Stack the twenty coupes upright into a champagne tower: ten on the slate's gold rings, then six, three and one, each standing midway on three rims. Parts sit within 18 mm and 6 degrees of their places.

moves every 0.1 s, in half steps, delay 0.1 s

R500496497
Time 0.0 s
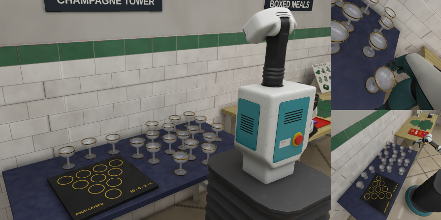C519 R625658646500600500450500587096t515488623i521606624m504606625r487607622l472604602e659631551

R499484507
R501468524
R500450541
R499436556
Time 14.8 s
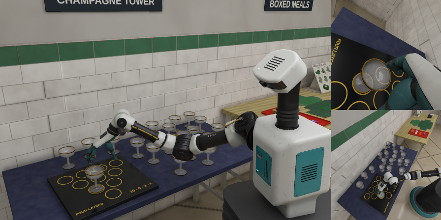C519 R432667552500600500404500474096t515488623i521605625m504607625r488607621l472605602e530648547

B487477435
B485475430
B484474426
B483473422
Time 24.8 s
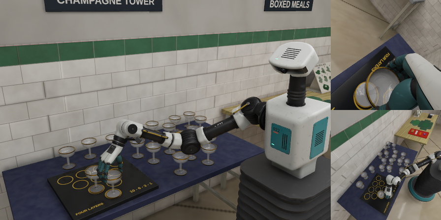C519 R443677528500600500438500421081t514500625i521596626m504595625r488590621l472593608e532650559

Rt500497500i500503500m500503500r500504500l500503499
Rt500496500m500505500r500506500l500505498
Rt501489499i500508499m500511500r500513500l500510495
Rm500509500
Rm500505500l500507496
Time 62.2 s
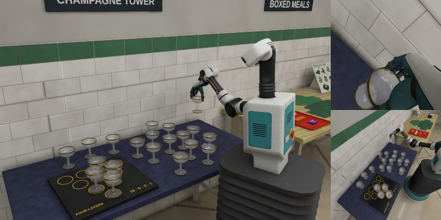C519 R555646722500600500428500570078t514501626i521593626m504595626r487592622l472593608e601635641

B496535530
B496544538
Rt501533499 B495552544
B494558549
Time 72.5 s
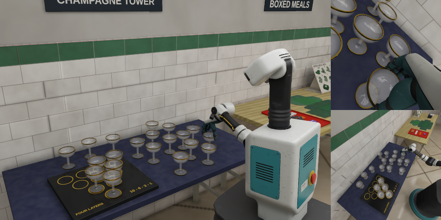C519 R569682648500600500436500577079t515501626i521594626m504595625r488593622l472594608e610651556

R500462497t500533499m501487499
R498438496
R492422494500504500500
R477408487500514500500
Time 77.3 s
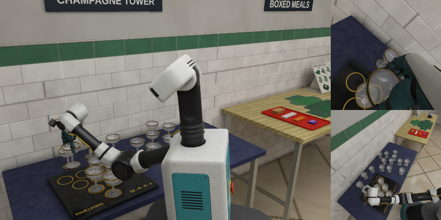C519 R391657549500600500440500580079t516500626i521594626m504595626r488591622l472593607e466652497

R528570484500512500500
R524562489500508500500
R515548494500506500500
R508538496
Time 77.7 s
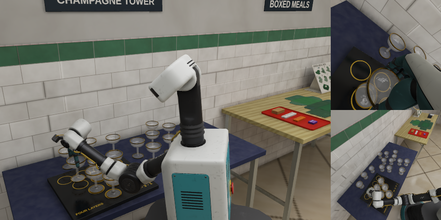C519 R396672547500600500446500584079t516500626i521594626m504595626r488591622l472593607e473661494

R504522495
R503512497t499524501i498486501m501491500r501497500l500499501
R501502498t500508501i499495501m500497500r500499500l500500501
Rt500499500i500501500m500501500r500501500l500501500
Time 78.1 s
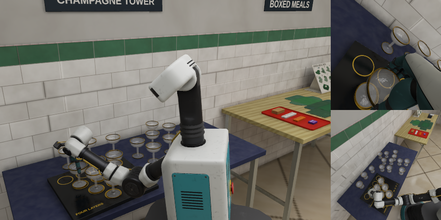C519 R396677547500600500447500585079t516500626i521594626m504595626r487591621l472593608e474663493

Rt500497499i500503500m500503500r500503500l500503499
Rt500497499i500504500m500505500r500505500l500506497
Rt499494498i500506499m500512499r501513500l500513493
Rt499492498i500508498m500509500r500510500l500511494
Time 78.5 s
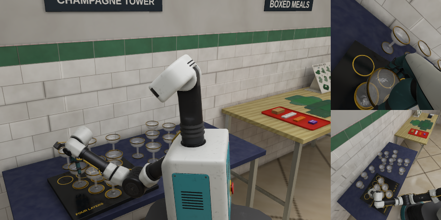C519 R396677547500600500447500585087t516496625i521599626m504599626r487595622l472596607e474663493

Rr500507500l499509495
Rt500496499r500504500l499503498
hold
Rt500499500
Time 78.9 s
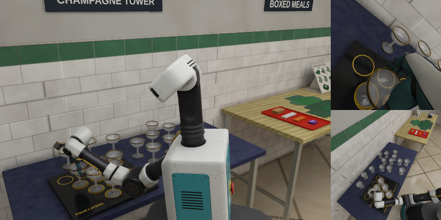C519 R396677547500600500447500585096t515489623i521606624m504607626r487606622l472603603e474663493

hold
hold
hold
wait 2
R503482497
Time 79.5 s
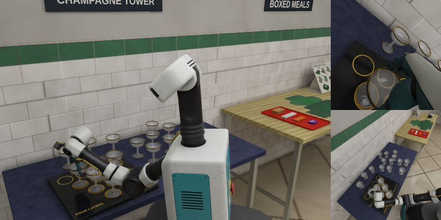C519 R396677547500600500447500585096t515488623i521606624m504607626r488607622l472601604e474663493

R501466498
R505450507
R513444518502498501500
R529450541502492501500
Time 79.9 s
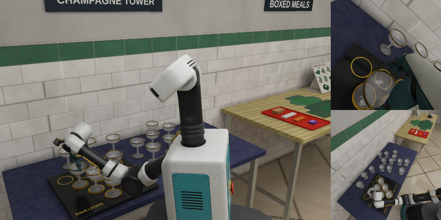C519 R397670548500600500447500585096t515488623i521606624m504607626r488607622l472601604e473660496

R543462565501488498500
R550476579500488500500
R550488581500488500500
R551496580500486500500
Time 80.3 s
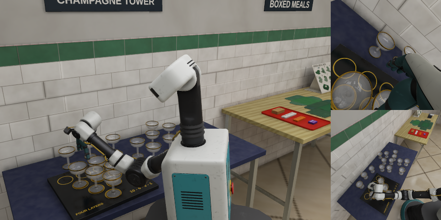C519 R406664562500600500440500580096t515488623i521606624m504607626r488607622l472601604e481658511

R551498580500486500500
R551500580500488500500
R551502580500488500500
R551504580502488501500
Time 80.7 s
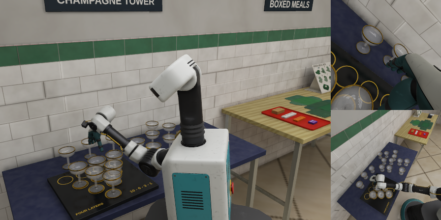C519 R417665580500600500433501574096t515488623i521606624m504607626r488607622l472601604e494655526

R550504579502488501500
R544502569500488500500
R539500557500490500500
R522500530
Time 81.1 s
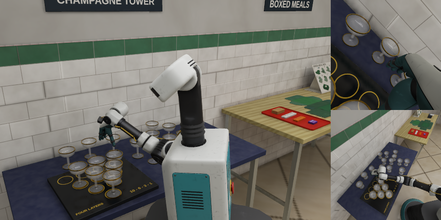C519 R426666596500600500426500567096t515488623i521606624m504607626r488607622l472601604e504649536

hold
hold
hold
hold
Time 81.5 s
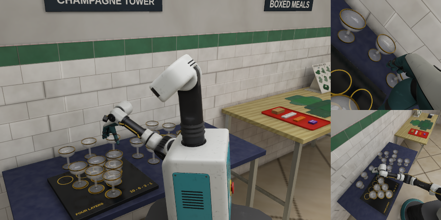C519 R428667599500600500425500566096t515488623i521606624m504607626r488607622l472601604e504648536

hold
B501498497
B504493487
B507485473
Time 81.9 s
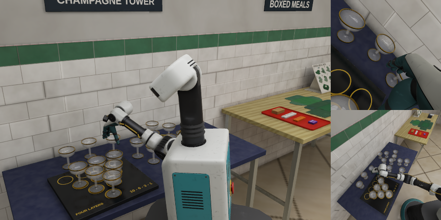C519 R430666601500600500426500568096t515488623i521606624m504607626r488607622l472601604e506649538

B510478459
B514470447
B516465438
R501496498 B517462431
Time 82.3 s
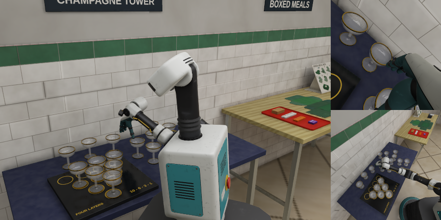C519 R456667628500600500437500578096t515488623i521606624m504607626r488607622l472601604e521648553

B517460427
B518459426
B517460429
B516463433
